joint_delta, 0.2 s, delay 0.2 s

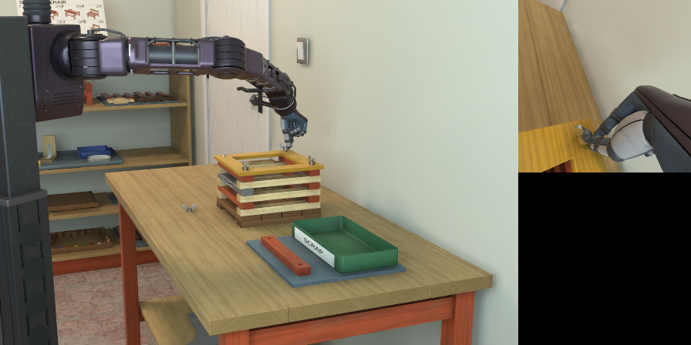R joints 91 52 -114 66 92 -33 13, 625 -347 171, 0 0 -100, 100 9 0, 0, tips 12 31 105, 14 43 105, 5 37 58, -8 34 52, -17 33 47. Torso joints 715. Base. Camera -1029 -1426 544, 79 57 -23, 58 -81 -1

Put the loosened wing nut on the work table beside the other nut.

R528503482510511490500500t501507498i501493497m500500499r499501498l500501498 B500500500
